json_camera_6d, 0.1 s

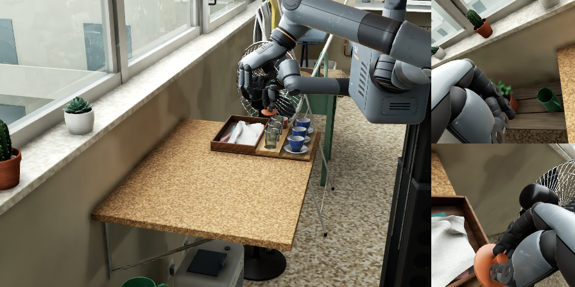R 218 -149 2125, -4 88 47, -36 -46 81, 11, tips 17 31 123, 24 58 125, 6 59 124, -14 43 57. L 94 -119 1273, -1 92 39, 97 -9 23, 0, tips 23 -44 81, 23 -47 124, 6 -44 75, -13 -40 67. Base. Camera 794, 0 -92 -39
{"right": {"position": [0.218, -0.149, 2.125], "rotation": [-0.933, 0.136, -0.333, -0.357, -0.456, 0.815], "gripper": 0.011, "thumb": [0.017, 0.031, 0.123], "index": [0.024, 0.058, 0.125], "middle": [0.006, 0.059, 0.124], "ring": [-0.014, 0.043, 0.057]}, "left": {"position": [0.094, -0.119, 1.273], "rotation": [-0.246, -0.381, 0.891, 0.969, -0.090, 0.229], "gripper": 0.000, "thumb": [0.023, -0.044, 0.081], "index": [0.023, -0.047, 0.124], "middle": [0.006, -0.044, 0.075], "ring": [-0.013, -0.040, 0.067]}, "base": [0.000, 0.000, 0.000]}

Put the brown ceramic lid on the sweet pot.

{"right": {"position": [0.247, -0.142, 2.122], "rotation": [-0.945, 0.123, -0.303, -0.325, -0.461, 0.826], "gripper": 0.000, "thumb": [0.018, 0.039, 0.121], "index": [0.025, 0.054, 0.123], "middle": [0.006, 0.055, 0.123], "ring": [-0.013, 0.043, 0.057]}, "left": {"position": [0.093, -0.119, 1.273], "rotation": [-0.246, -0.381, 0.891, 0.969, -0.090, 0.230], "gripper": 0.000, "thumb": [0.023, -0.044, 0.081], "index": [0.024, -0.047, 0.124], "middle": [0.006, -0.044, 0.076], "ring": [-0.013, -0.040, 0.068]}, "base": [0.000, 0.000, 0.000]}
